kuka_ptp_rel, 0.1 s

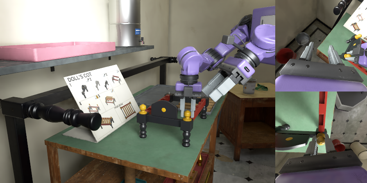R joints 54 -6 124 63 -3 124 124, 527 62 895, 0 0 -100, -91 41 0, 27. L joints 92 76 79 127 31 62 42, 542 258 1027, 70 -10 -71, -14 -99 0, 50. Torso joints 809. Base. Camera 877 875 1204, -18 -95 -25, -98 19 -1

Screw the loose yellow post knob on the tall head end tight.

R: PTP_REL {A1 -0.91, A2 -0.11, A3 1.22, A4 0.68, A5 -1.58, A6 0.46, A7 1.65}
R: GRIP(0.5)
L: PTP_REL {A1 0.03, A2 -0.05, A3 0.01, A4 0.06, A5 -0.07, A6 0.13, A7 0.03}
